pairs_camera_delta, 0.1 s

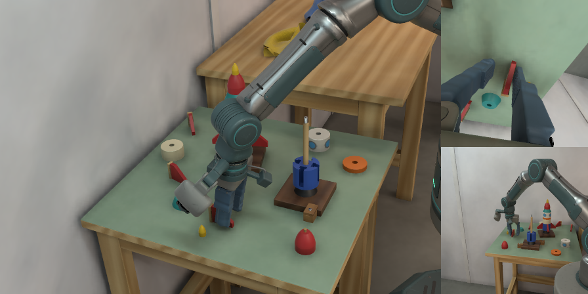R 7 152 1254, -9 79 61, -48 50 -72, 38. Base. Camera 823, -7 -84 -54

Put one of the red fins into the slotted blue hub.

position x=+0 y=+3 z=+6 rotation rx=-0.2 ry=-0.2 rz=+0.3 grip=-21 | base forward=+0 left=+0 turn_left=+0.0
